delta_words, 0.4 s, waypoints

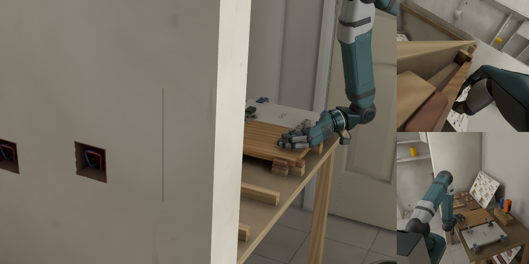R 257 762 1651, -92 27 30, -30 2 -95, 21, tips 15 21 124, 15 72 125, 6 43 72. Base. Camera 825, 1 41 91, 100 -2 0

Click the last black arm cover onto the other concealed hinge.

R up 4 tipleft 1 open 1t500499500i500500500m500501502 B501500500
